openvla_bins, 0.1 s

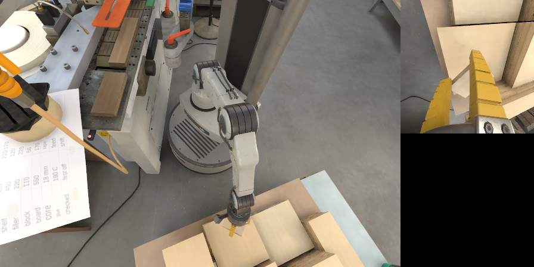R 149 379 781, 4 69 72, 54 59 -60, 68. Camera 1039, 3 -44 -90

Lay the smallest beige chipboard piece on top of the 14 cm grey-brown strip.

127 125 126 126 129 129 123
